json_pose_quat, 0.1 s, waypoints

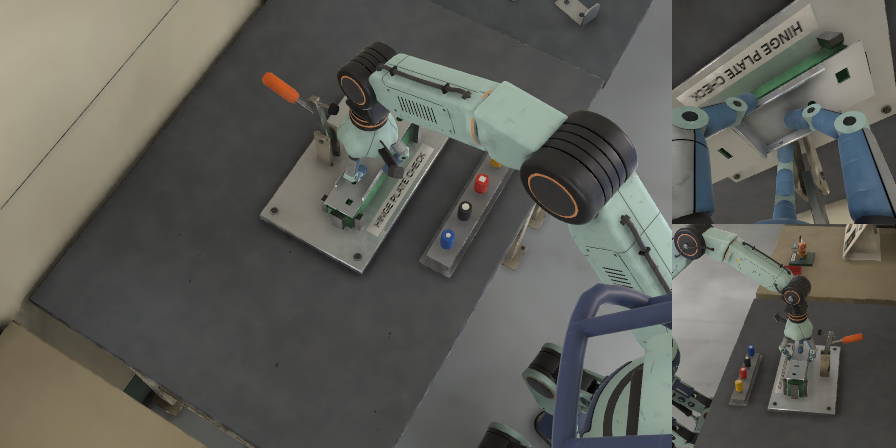R 560 -51 85, 2 6 -100, 83 56 5, 40, tips 0 -37 146, 8 5 138, -32 20 147. Base. Camera 157 486 1314, 28 -31 -91, -80 -59 -4
{"arm": {"position": [0.560, -0.051, 0.085], "rotation": [0.005, -0.467, -0.884, -0.028], "gripper": 0.040, "thumb": [0.000, -0.037, 0.146], "index": [0.008, 0.005, 0.138], "middle": [-0.032, 0.020, 0.147]}, "base": [0.000, 0.000, 0.000]}

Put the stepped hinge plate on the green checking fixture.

{"arm": {"position": [0.561, -0.054, 0.076], "rotation": [0.005, -0.467, -0.884, -0.027], "gripper": 0.024, "thumb": [0.001, -0.015, 0.139], "index": [0.007, 0.004, 0.137], "middle": [-0.012, -0.006, 0.136]}}
